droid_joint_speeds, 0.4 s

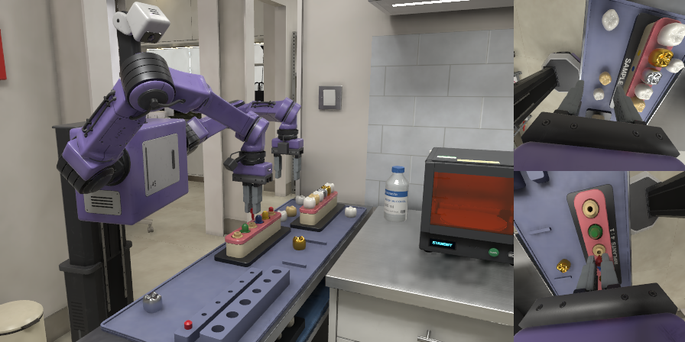R joints 135 18 58 110 -29 -78 14, 401 -22 116, 0 -1 -100, -98 19 0, 13. L joints 130 70 61 119 -37 -113 -18, 428 290 138, 0 0 -100, 98 -18 0, 55. Torso joints 749. Base. Camera 716 -1052 445, -28 94 -21, 96 28 -1

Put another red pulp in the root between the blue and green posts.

[-0.01, -0.02, 0.00, -0.01, 0.00, 0.01, 0.00, 1.00, 0.00, 0.01, 0.00, 0.00, 0.00, 0.00, -0.01, 0.41, 0.000, 0.000, 0.000, 0.000]
